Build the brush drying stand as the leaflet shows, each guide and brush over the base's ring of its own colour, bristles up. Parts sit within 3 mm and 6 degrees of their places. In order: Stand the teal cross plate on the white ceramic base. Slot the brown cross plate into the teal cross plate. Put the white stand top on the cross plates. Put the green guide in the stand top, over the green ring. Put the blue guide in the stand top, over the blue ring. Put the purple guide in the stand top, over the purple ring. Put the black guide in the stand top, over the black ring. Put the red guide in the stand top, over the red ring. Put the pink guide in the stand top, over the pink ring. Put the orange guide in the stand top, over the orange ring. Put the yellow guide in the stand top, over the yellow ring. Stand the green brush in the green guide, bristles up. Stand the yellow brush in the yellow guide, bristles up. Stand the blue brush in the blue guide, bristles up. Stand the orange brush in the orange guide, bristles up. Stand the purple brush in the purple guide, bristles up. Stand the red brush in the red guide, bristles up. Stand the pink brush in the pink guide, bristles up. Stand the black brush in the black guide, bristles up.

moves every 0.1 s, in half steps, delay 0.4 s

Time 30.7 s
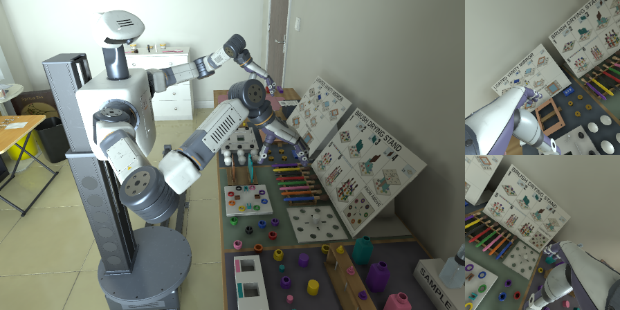C530 R535605423500600500600500506096t515488623i521606624m504606625r487607622l472604602e457595371 L530601552500600500400500493096t515512623i521394624m504394625r487393622l472396602e465588615

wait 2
Li501500500r500511501l500502501
Li502500500m501500500r500542494l502524507
Lm502500500r502564467l506554496
Li502500500r503553448l507562468
Lr502525452l504540454
Ll502514464
hold
Lr500500498l501500497
Lr500500499l501500498
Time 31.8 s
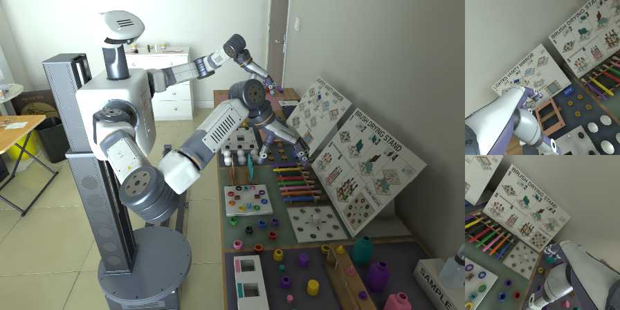C530 R535605423500600500600500506096t515488623i521606624m504606625r487607622l472604602e457595371 L530601552500600500400500493096t515512623i523395624m506394625r489456593l477448599e465588615

Ri501500500r500489501l500498501 Ll501500498
Ri502500500m501500500r500458494l502476507
Rm502500500r502436467l506446496 Ll500500498
Rm502500500r503447447l507438468
Ri501500500r502475452l504460454
Rl502486464 Ll500499499
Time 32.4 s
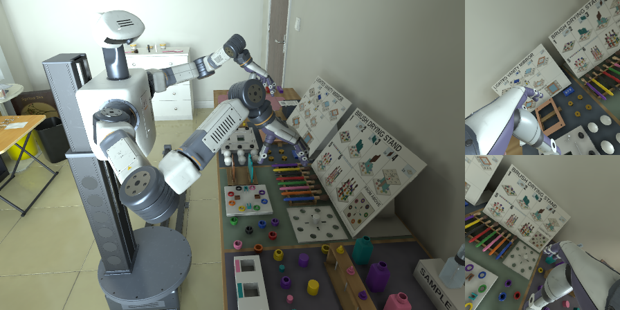C530 R535605423500600500600500506096t515488623i521606624m504606625r487605622l472604602e457595371 L530601552500600500400500493096t515512623i524395624m506394625r490460567l479462562e465588615

hold
Rr500500498l501500497 Lt500499500i500501500m500501500
Rr500500499l501500498 L498508486t500488501i500515501m500512500
Rl501500498 L493522465
L487540437t500486501i500513500m500512500
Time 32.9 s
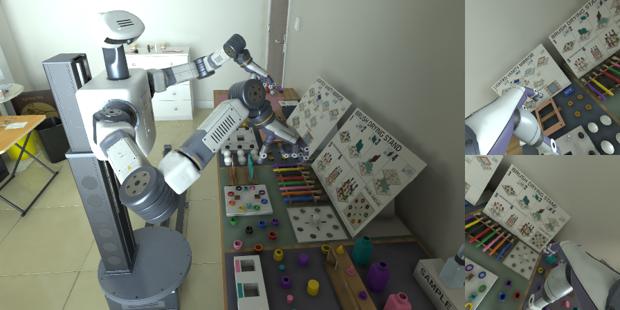C530 R535605423500600500600500506096t515488623i524605624m506606625r490540569l478538566e457595371 L530601552500600500400500493096t515512623i524395624m506394625r490460566l479462560e465588615

Rl500500498 L484552419t500489500i500511500m500512500
L483560408t500488500i500512500m500512500
L482562404t500487500i500512500m500512500
Rl500501499 L482564402t500488500i500512500m500512500e540522440
L480562402t500489500i500512500m500512500
